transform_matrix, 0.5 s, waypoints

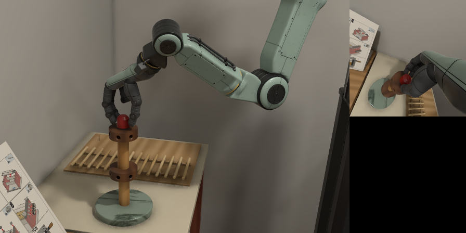R 552 201 293, -1 -1 -100, 93 -36 -1, 34, tips 19 28 149, 31 82 150, 7 82 150, -13 50 68. Camera 246 1213 712, 15 -92 -36, -98 -17 3
matrix: 0.355 0.935 -0.009 0.552 0.935 -0.355 -0.007 0.201 -0.010 -0.006 -1.000 0.293; gripper: 0.034; thumb: 0.019 0.028 0.149; index: 0.031 0.082 0.150; middle: 0.007 0.082 0.150; ring: -0.013 0.050 0.068

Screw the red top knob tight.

matrix: -0.388 0.922 -0.001 0.552 0.922 0.388 0.001 0.201 0.001 0.000 -1.000 0.292; gripper: 0.040; thumb: 0.019 0.026 0.149; index: 0.031 0.086 0.150; middle: 0.008 0.085 0.150; ring: -0.013 0.048 0.079
